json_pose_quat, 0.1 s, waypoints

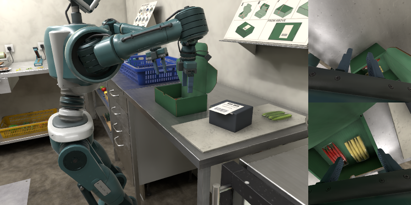R 450 -109 117, 0 6 -100, -25 -97 -5, 84. L 449 170 137, 16 -17 -97, 67 -70 23, 35. Base. Camera -61 -1003 402, 34 88 -33, 92 -38 -4
{"right": {"position": [0.450, -0.109, 0.117], "rotation": [0.028, -0.991, 0.128, 0.005], "gripper": 0.084}, "left": {"position": [0.449, 0.170, 0.137], "rotation": [0.109, 0.921, 0.370, 0.042], "gripper": 0.035}, "base": [0.000, 0.000, 0.000]}

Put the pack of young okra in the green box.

{"right": {"position": [0.444, -0.181, 0.123], "rotation": [0.102, -0.921, 0.376, 0.020]}, "left": {"position": [0.449, 0.169, 0.137], "rotation": [0.108, 0.922, 0.370, 0.042]}}
